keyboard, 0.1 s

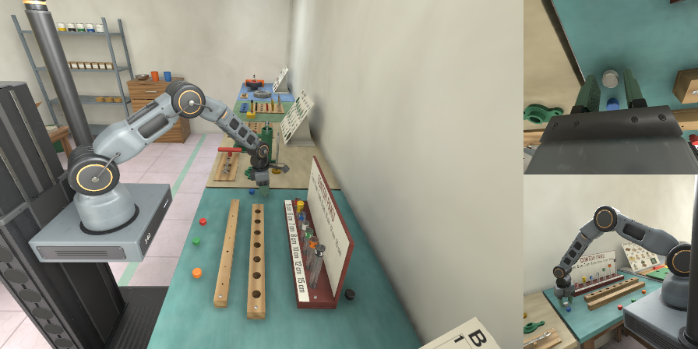R 27 576 882, 18 98 0, 0 0 -100, 39. Base. Camera 1388, 1 50 87, 100 -2 0

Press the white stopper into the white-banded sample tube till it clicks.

> f4
